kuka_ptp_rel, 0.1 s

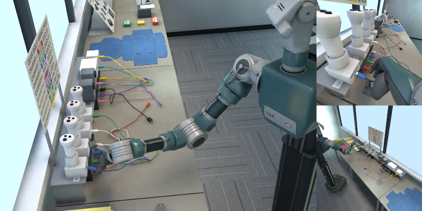R joints 32 18 -5 76 -29 -99 120, 603 -425 129, 43 -26 -86, -51 -86 0, 11, tips 18 28 106, 18 64 107, 6 43 74, -10 40 66, -21 39 59. Torso joints 734. Base. Camera 995 636 1168, -45 -69 -57, -82 57 -5

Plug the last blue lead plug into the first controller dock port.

PTP_REL {A1 -0.06, A2 -0.02, A3 0.04, A4 -0.37, A5 0.00, A6 0.38, A7 0.19}
GRIP(9.3)
SET_thumb({thumb_x -0.9, thumb_y -2.2, thumb_z 1.7})
SET_index({index_x -1.0, index_y 2.8, index_z 1.9})
SET_middle({middle_x 0.0, middle_y 0.0, middle_z 2.0})
SET_ring({ring_x 0.0, ring_y 0.0, ring_z 2.0})
SET_little({little_x 0.0, little_y -1.0, little_z 3.0})
